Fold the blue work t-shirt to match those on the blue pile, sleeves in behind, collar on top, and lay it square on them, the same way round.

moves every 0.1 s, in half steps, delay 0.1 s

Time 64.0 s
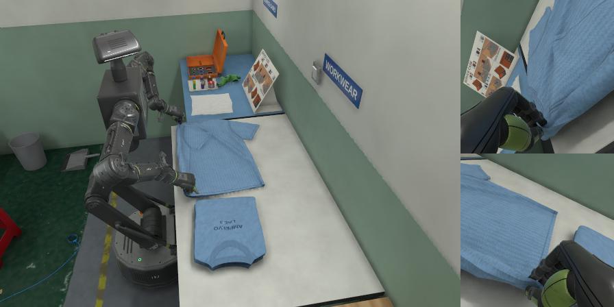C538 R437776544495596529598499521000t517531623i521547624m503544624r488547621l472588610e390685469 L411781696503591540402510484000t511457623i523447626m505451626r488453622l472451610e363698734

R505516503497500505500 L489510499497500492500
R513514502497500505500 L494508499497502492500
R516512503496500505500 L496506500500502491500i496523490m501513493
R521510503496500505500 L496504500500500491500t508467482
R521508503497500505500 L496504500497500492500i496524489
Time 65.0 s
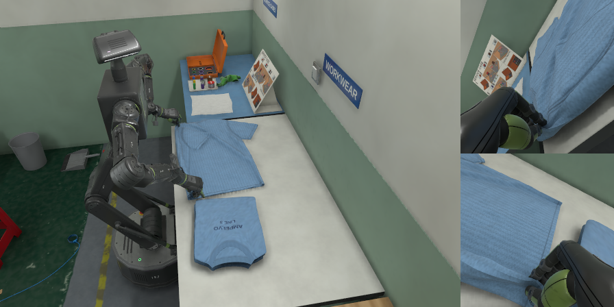C538 R444783545487596524598508520000t517531623i521547624m503544624r488547621l472588610e402690471 L408785695518591537404525485000t511453622i522447627m502451626r488453622l472451610e362701734

R503500499
hold
hold
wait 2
R502500501 L504500502
hold
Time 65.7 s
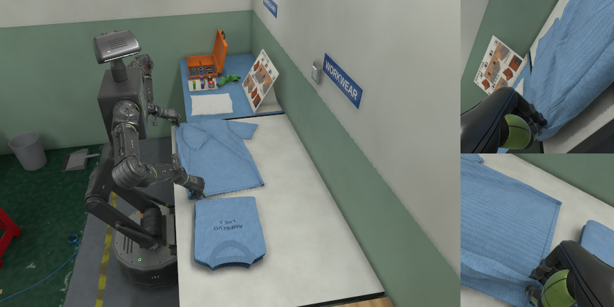C538 R446783545487596524598508520000t517531623i521547624m503544624r488547621l472588610e403690471 L408785695518591538405526485000t511452622i523447627m502451626r488453622l472451610e362701734

L503500499
hold
hold
hold
R502492501
R504484502499498497500 L502496501
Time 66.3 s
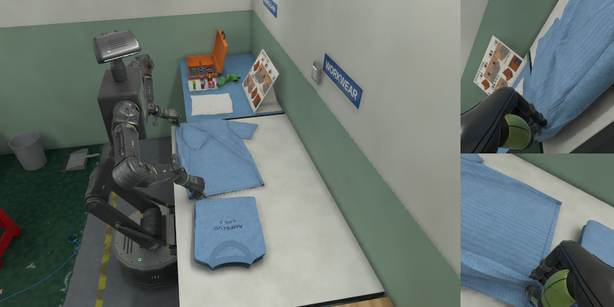C538 R446783545487596524598508520000t517531623i521547624m503544624r488547621l472588610e403690471 L408785695518591538405526485000t511452622i523447627m502451626r488453622l472451610e362701734

R507476503498498495500
R509474504498498495500 L502496501
R512474503496498494500 L502496501
R515476505497498492500 L502494501
R519482507497496492500 L501496503
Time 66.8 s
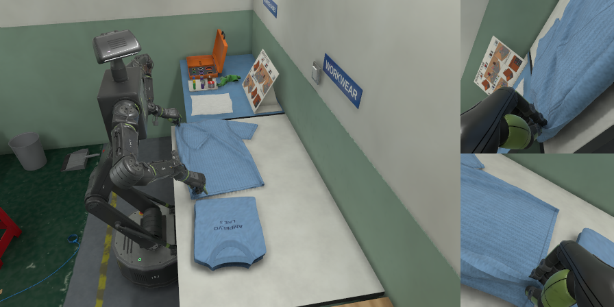C538 R448777546491597521597504522000t517531623i521547624m503544624r488547621l472588610e401689471 L409784695518591538405526485000t511452622i523447627m502451626r488453622l472451610e362701734

R522488509497496492500 L502498501501500498500
R531498510495496496500
R539506512495494497500 L502500501499500497500
R543510512493494497500 L502500501500500496500
R539514510493496497500 L502500501e507504499
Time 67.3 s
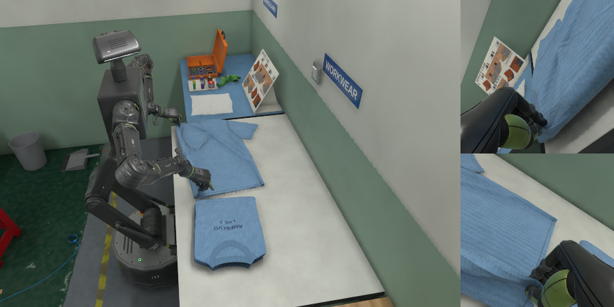C538 R456776548495598518597500526000t517531623i521547624m503544624r488547621l472588610e407690472 L409784695520591538405527485000t511452622i523447627m502451626r488453622l472451610e362701734

R531516510494496499500 L500502500501500498500e509504500
R522516509494496499500 L500502500502500496500e508504502
R515518505493498497500 L498502499
R509520504493500497500 L500502500499500497500
R505518503 L499502502
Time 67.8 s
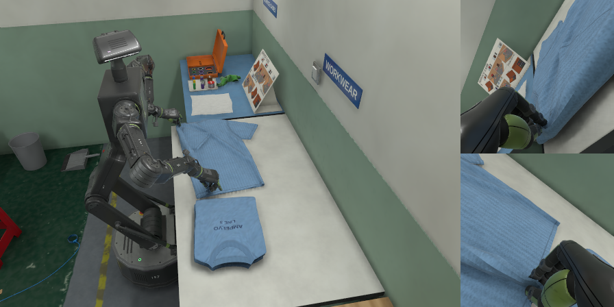C538 R463781550497599511596500529000t517531623i521547624m503544624r488547621l472588610e416694476 L409785695523589539406530485000t511452622i523447627m502451626r488453622l472451610e363702733

R501512503496500498500 L499502502501500498500
R500506500
hold
hold
hold
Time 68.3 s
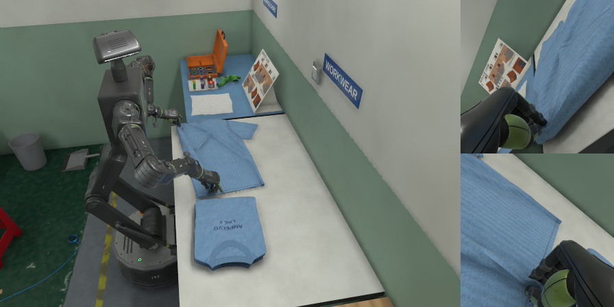C538 R464784551498600508596499529000t517531623i521547625m503544624r488547621l472588610e419696478 L409785696524589538406531485000t511452622i523447627m502451626r488453622l472451610e363703733

hold
R500504500497502501500
R500508500
R498510499496502498500
R498512499495504497500
R500512500495504497500
R501510498
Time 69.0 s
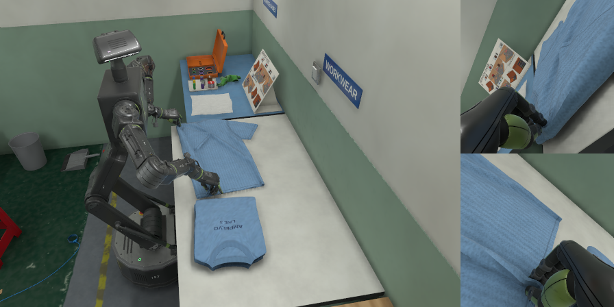C538 R464786550499600506596500527000t517531623i521547624m503544624r488547621l472588610e421697479 L409785696524589538406531485000t511452622i523447627m502451626r488453622l472451610e363703733

R499506497498502499500
hold
R500500500
hold
Rt502531487i497481490m502493496r500500501 Lt508471484i496524489
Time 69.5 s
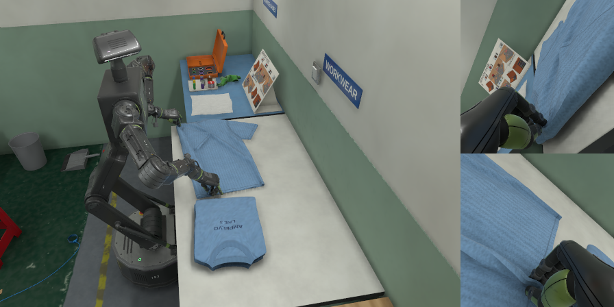C538 R464788550500600504597500525000t517531623i521547624m503544624r488547621l472588610e422698480 L409785696524589538406531485000t511452622i523447627m502451626r488453622l472451610e363703733

R496500498t500520493i499494496m501503499r499509502l500501500 Lt506484491i497513494m502504496r500496500l498493501
R495500497t498496501i500520504m500524503r498526503l501500500 L498498499t504512502i499489501m501486500r498482502l497478502
R493500497t498478502i501537502m499538502r499534501l501498500 L496498498t504529503i499477499m502471499r498468501l500471500
R495500497t498472502i499536500m501531501r499525499l501499500e502496501 Lt505531504i499476499m502475500r500476500
R495500497t499474500i499524497m502522499r500511498 L496498498t502527501i499482498r502489498
R494500499t499483498i499511497m502516498r501504498l500502499 Lt500513499m501494499r502493498l501493499
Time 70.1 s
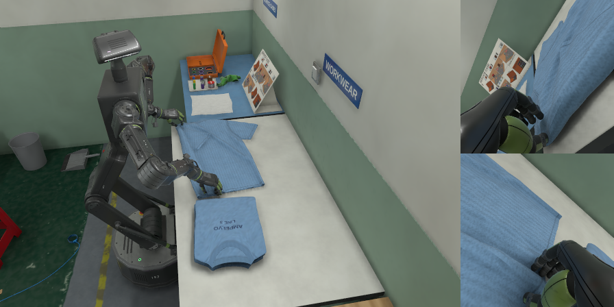C538 R463788550500600504597500525046t515516625i522578627m503576626r486579623l472586610e421698480 L409785695524589538406531485033t515474625i521427626m503426626r486426623l471424610e363703733

R492502498t499489498i500501499m500506499r501505499 L497498501t500506500i500497500l501496499
R493500497m499500500l500501500 L497496501r500496500
R493498497t500507501i500495501r500498500l500496500 L496496498m500499500
R492498498t501521501i500491500m500495500 L496496498t500499500
R494498499t502531499i500487500m500493500
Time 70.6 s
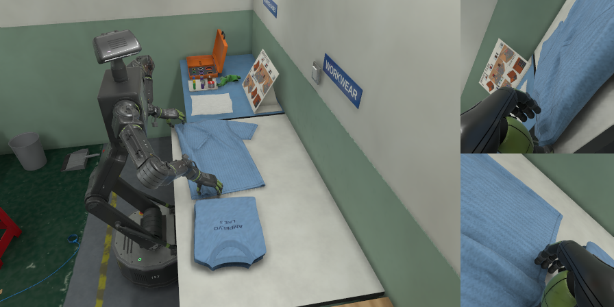C538 R461788549499600504597500525067t515504624i521584625m504586625r487584622l473585610e420698479 L408785695524589538406531485053t515487625i521419626m504420625r488419622l473417609e363702733

R495500497t501526497i500488499m500493499r500497500l500497500 L497498501
R495500497t501514497i500491499m500492499r500492500l500492500 L496496500
R494500499t500503499i500494499m500491500r500489500l500489500
R494498499t499497501i500497500r500490500l500490500 L498494499
R494498499t499495502r500493500l500493500 L498494499
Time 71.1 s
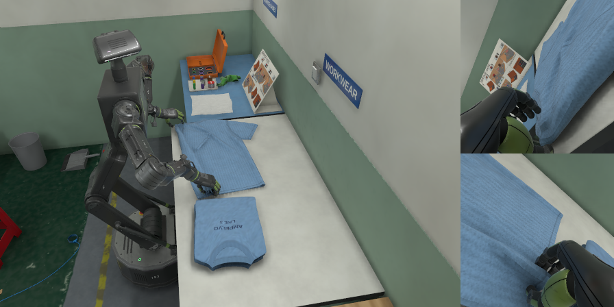C538 R460788549500600504597500525026t517531622i521570624m504575624r487575622l472576609e419698479 L408784695524589538406531485052t515487625i521419626m504420625r488419622l473417609e363702733

R495500497t499495502i500500501m500498501r500495500l500495500 L498494499
R495500497r500496500 L496494498
R493500497m500498500l500497500 L496492500
R493500497i500499500r500497500 L497492501
R492500498t499498500m500498500l500498500 L498492499
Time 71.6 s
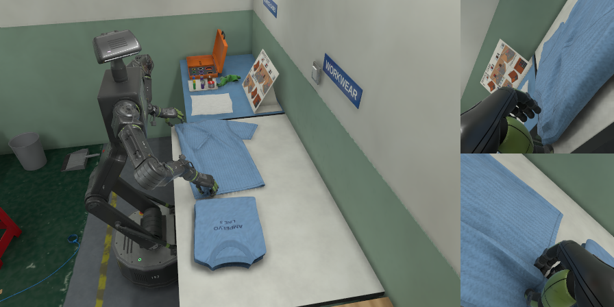C538 R458788548500600504597499525028t516527624i521569625m504571625r487565622l472567609e418698478 L407782695524589538406531485052t515487625i521419626m504420625r488419622l473417609e361701734

R492500498m500498500 L498492499
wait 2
Rt500498501
hold
Lt500503500i500498500m500497500r500497500l500497500
Rt499493501i500505501m500505501r500507501l500505501 L500496504495502502500
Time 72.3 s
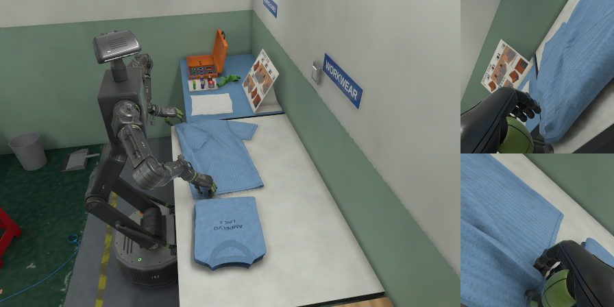C538 R457788548500600504597500525028t516526624i521568625m504569625r487564622l472566609e418698478 L406782695524589538406531485052t515487625i521419626m504420625r488419622l473417609e361700734

R498500499t499484501i500515501m500514501r500519501l500516501 L498494508492506503500r500498500
Rt500479500i500521500m500517500r500523500l500523499 L499492511489508504500
R496498498t500481499i500517499m500516499r501516499l500520498 L499492511487508505500
R496498498t500484499r500511499l501511498 L501488512484508506500
R496498498t500489499i500503500 L503486512484510506500
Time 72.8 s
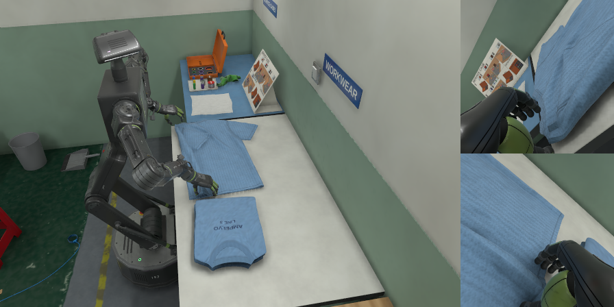C538 R456788548499600504597500525071t515503624i521590625m504590625r488588622l472592608e417697477 L407780698522594527404526489057t515489625i521418626m504417625r488417622l472414609e353688734

R496496500t500493499 L503484512482512505500
R494494499 L508482511481512506500
R492492498t499502500 L518478509484514510500
R492490498t500506501i500498500m500499500r500494500l500496501 L531476509486518511500
R490488497t500511501i500496500m500498500 L550472511487520514500
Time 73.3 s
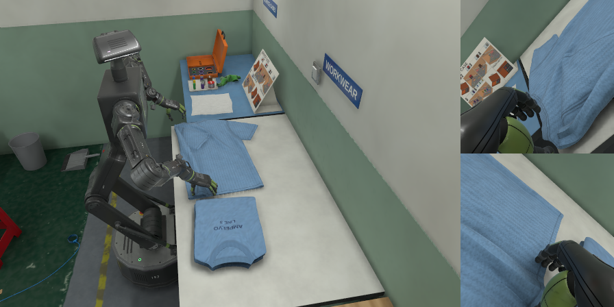C538 R455786548500600504597499525077t515499624i521591625m504591625r487591622l473591609e416697477 L409776700518598511402518496057t515489625i521418626m504417625r488417622l472414609e344676732

R492484498t500503500i500501500m500500501r500501500l499503499 L567468513487518514500
R496478500i500502500m500501500l499507498 L575466510489516513500
R498474499497500501500m500501500 L577466511493512510500
R502468501 L577466506497506505500
R508460502498502499500 L577466502498502504500
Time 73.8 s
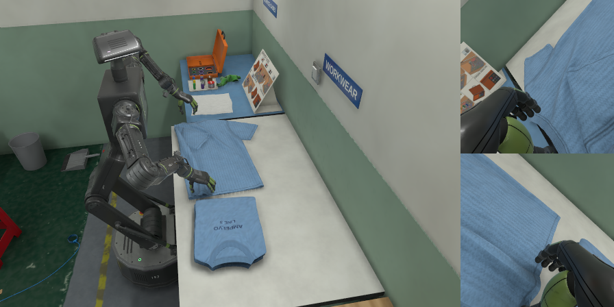C538 R453780548499600503597500525073t515503624i521591625m504591625r487591622l472592608e413694475 L430766703507600500401507509057t515489625i521418626m504417625r488417622l472414609e350671733

R513452502 L576468499500500504500
R515448501498502499500 L574470498
R516444503497502501500 L571472496501500503500
R519442502 L569472496501502503500
R521444503498502499500 L563474493501502503500
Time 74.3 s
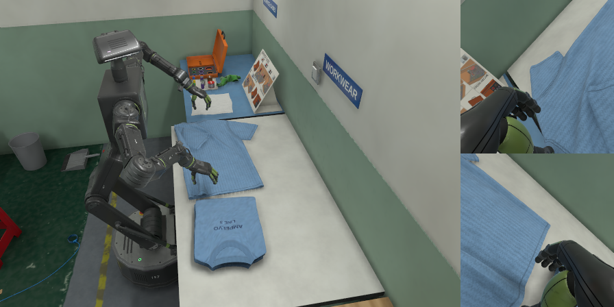C538 R458766548500600501597500524073t515503624i521591625m504591625r487591622l472593608e410690474 L449759702502600499401502510057t515489625i521418626m504417625r488417622l472414609e358687735

R521448503 L559478493e536578495
R519452502 L552482494502500501500
R514458503500502500500 L543484494501500503500
R508474502 L524488496
hold
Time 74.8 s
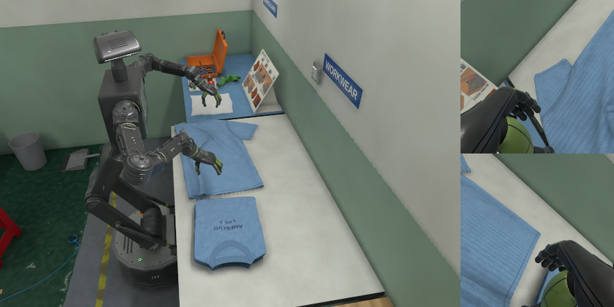C538 R462755549500600500598500522073t515503624i521591625m504591625r487591622l472593608e411688473 L462754700500600499401500511057t515489625i521418626m504417625r488417622l472414609e367703733

hold
R498498499
R498498499
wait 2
L496498498
hold
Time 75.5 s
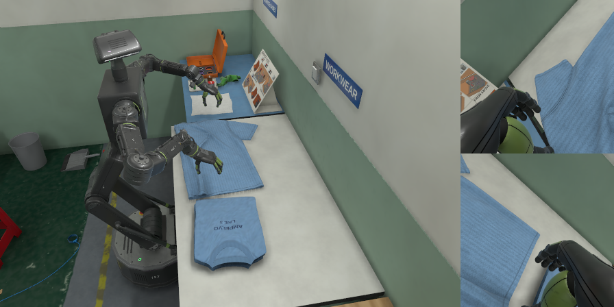C538 R463754549500600500598500522073t515503624i521591625m504591625r487591622l472593608e411688473 L462754700500600500401500511057t515489625i521418626m504417625r488417622l472414609e367703733

hold
hold
R510500503t500514501i500488500m500488500r500489500l500488501 L510498498500502500500
R524500505e524496510 L524500496
R538500509t500511500i500489500m500489500r500489500l500495500e533494514 L538500494500504500500
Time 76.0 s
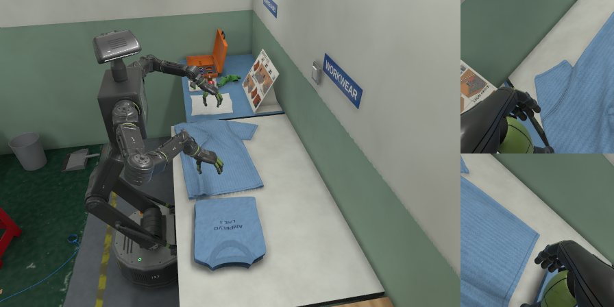C538 R465755550500600500598500522054t515513625i521581626m504582626r487582622l473582609e413687474 L464754700500600499401500511057t515489625i521418626m504417625r488417622l472414609e369705733

R548500512t500508499i500497500m500498500l500497500e539496517 L546500491503506499500
R556502514t500501500i500498500m500498500 L556500490503506499500
R562502514t500507499i500494499m500496499 L563500489500506500500
R567502517t501517496i500488498m500493498 L568498488500506500500
R572502517t500498500i500501500m500499500 L573498487501508498500
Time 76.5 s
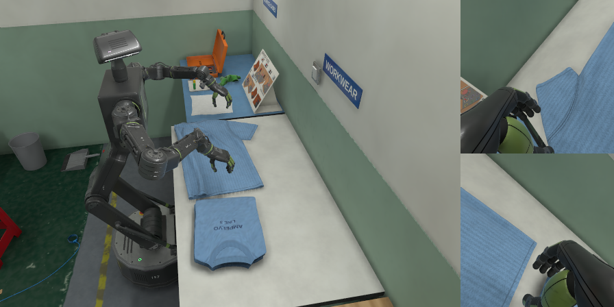C538 R481756554500600500597500522033t515525623i521572625m504574624r487577622l472579609e425687481 L480755697499600500402499517057t515489625i521418626m504417625r488417622l472414609e385716726

R575502519i500505501m500502501 L578500487501508498500
R577502520e551498538 L579500487501508498500
R575502519e551492542 L575500487501508498500
R574502516e546498542 L573498487501508498500
R568502515e541502540 L571498488501506498500
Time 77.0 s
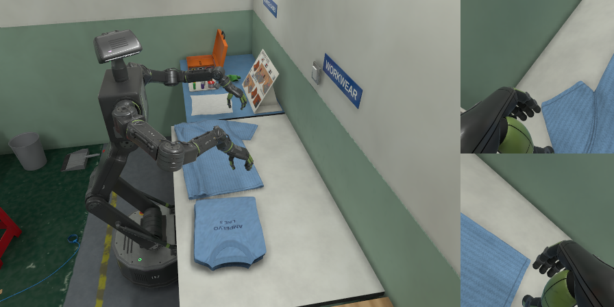C538 R503757559499600500597501522044t515517624i521577626m504576625r487577622l472579609e438687491 L502755693500600500403500525057t515489625i521418626m504417625r488417622l472414609e405719716

R562502514 L563498489501506498500
R556500514 L555498491501506498500
R548500512 L548498492501506498500
R538500509 L538498494
R528498507 L527498495500502500500
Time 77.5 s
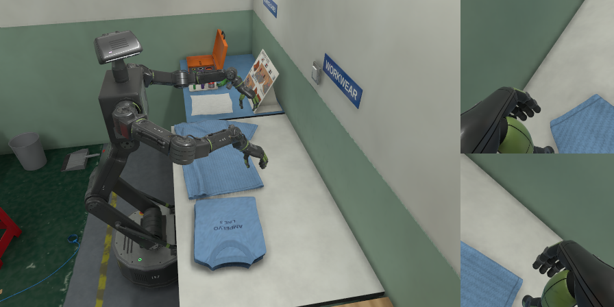C538 R518758562499600500598500522044t515517624i521577626m504576625r487577622l472579609e446688500 L517756691500600500405500530057t515489625i521418626m504417625r488417622l472414609e419717705

R513498504 L512498497
hold
hold
hold
hold
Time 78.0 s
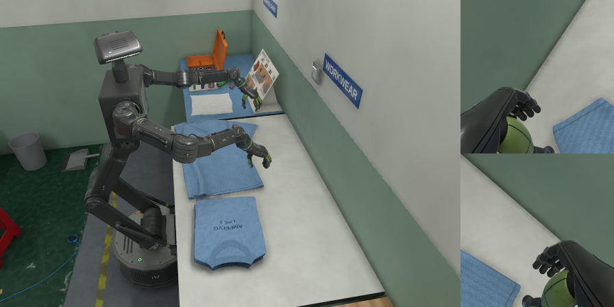C538 R520758563500600500598500522044t515517624i521577626m504576625r487577622l472579609e447688501 L519756691500600500405500531057t515489625i521418626m504417625r488417622l472414609e421716704

hold
R498502499 L498500499
R497512501e503512504 L498512499e504508497
R497528501e503528504 L498528499e503526499
R498542499e503544504 L497542501e504542497
R498550499e503552504 L497550501e502550496
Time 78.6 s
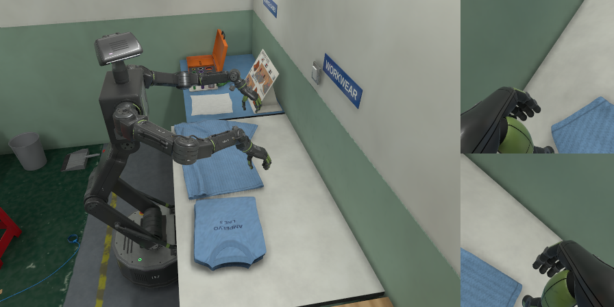C538 R520763563500600500598500522044t515517624i521577626m504576625r487577622l472579609e447694502 L519761690500600500405500531057t515489625i521418626m504417625r488417622l472414609e421721704

R497552501e503552504 L497552501e503548495
R497548501e503548504 L498548499e502546496
R498542499e501546503 L498544499e502544496
R498540499e501546503 L498540499e502544496
R498538499e501544503 L497538501e502544496
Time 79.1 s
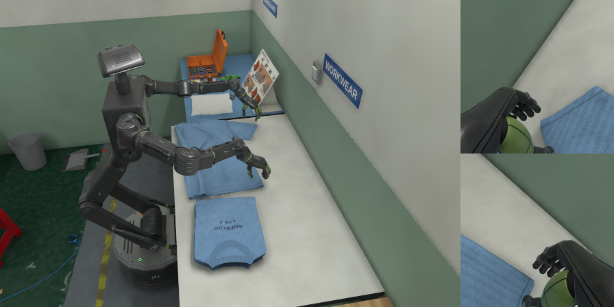C538 R520777563500600500598500522044t515517624i521577626m504576625r487577622l472579609e447707502 L519775691500600500405500531057t515489625i521418626m504417625r488417622l472414609e421734703

R498530499e502538501 L498530499e503540499
R498518499e502528501 L496520498e503528499
hold
hold
hold
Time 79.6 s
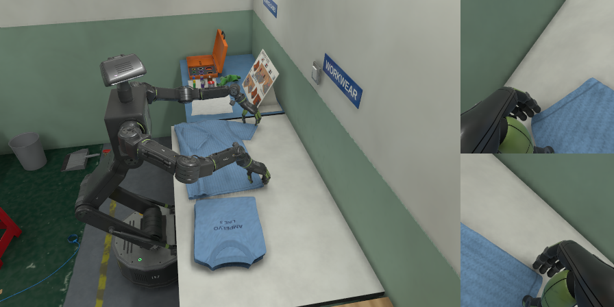C538 R520783563500600500598500522044t515517624i521577626m504576625r487577622l472579609e447712501 L519781690500600500405500531057t515489625i521418626m504417625r488417622l472414609e421740704

hold
hold
R500500500 L497502501
R501502498 L497504501
R504506497498500499500 L497510501498502499500
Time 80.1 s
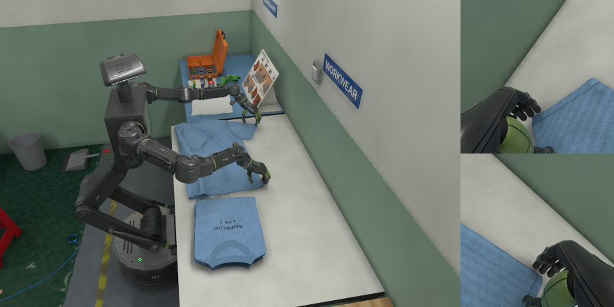C538 R520783563500600500598500522044t515517624i521577626m504576625r487577622l472579609e447713502 L519781691500600500405500531057t515489625i521418626m504417625r488417622l472414609e421741704

R504510497 L497514501
R503512499 L497516501
R500512500 L496516500
R498512499 L496516500501502498500
R498514499 L497514501
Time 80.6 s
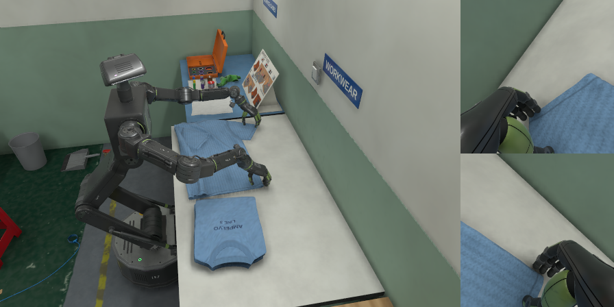C538 R521786562500600500598500522044t515517624i521577626m504576625r487577622l472579609e448714503 L519785691500600499405500532057t515489625i521418626m504417625r488417622l472414609e421742703

R497512501 L497510501
R497508501 L497508501
hold
hold
hold
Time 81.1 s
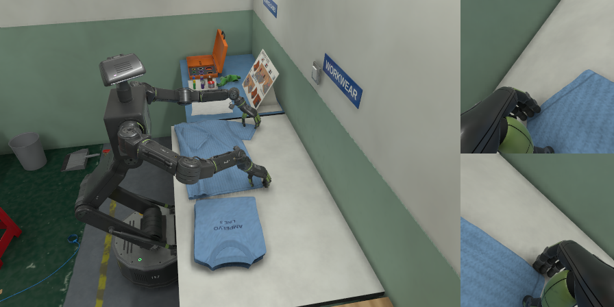C538 R521788562500600500598500522044t514517624i521577626m504576625r487577622l472579609e448715503 L519787691501600500405501533057t515490625i521418625m504417625r488417622l472414609e421743703

Li500499500m500500501
Lt499499500
hold
Rt501500501
hold
Rt502500501
Rt502500500 Lt500499499
hold
Lm500499500
hold
Rt502500500
Lt500500501
Rt501505500i500494500m500495500r500494500l500496500 L496506500t500494501i500504500m500505501r500505500l500506500
R494504499 L493504501i500505500m500505500
R492502498i500494500m500495500r500494500l500496500 L492502503t500495500m500505500r500505500l500506500
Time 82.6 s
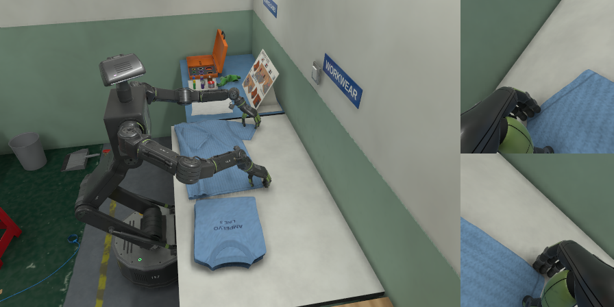C538 R521788562500600500597500522041t514517624i521574626m504574626r487574622l472577609e448715503 L519787691502600500405502533053t515487624i521419625m504419626r488419622l473418609e420743703

R492502498t501505500i500494500m500495500r500494500l500496500 L492502503t500496500i500505500m500505500r500505500l500506500
R492502498i500494500m500495500r500494500l500496500 L490502502t500496500i500505500m500505500r500505500l500506500
R492502498t501504500i500494500m500495500r500494500l500495500 L489502504t500496500i500505500m500505500r500505500l500506500
R492502498t501504500i500494500m500495500r500494500l500495500 L489502504t500496500i500505500m500505500r500505500l500505500
R492502498t500504500i500494500m500495500r500494500l500495500 L490502502t500496500i500505500m500505500r500505500l500505500
